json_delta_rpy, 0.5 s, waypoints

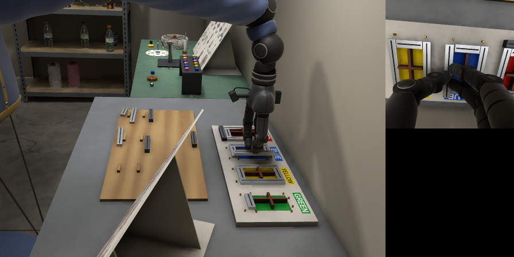R 931 -39 61, 0 1 -100, -20 98 1, 0, tips 0 -10 176, 15 7 178, -15 7 178. Base. Camera 855 -1009 561, -9 90 -43, 99 12 4

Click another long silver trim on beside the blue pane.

{"arm": {"position": {"x": -0.3, "y": -0.4, "z": -6.4}, "rotation": {"roll": 0.0, "pitch": 0.0, "yaw": -0.4}, "thumb": {"thumb_x": 0.0, "thumb_y": 13.7, "thumb_z": -6.5}, "index": {"index_x": 0.0, "index_y": -10.7, "index_z": -4.8}, "middle": {"middle_x": 0.0, "middle_y": -10.9, "middle_z": -4.9}}, "base": {"forward": -0.2, "left": 0.0, "turn_left": 0.0}}
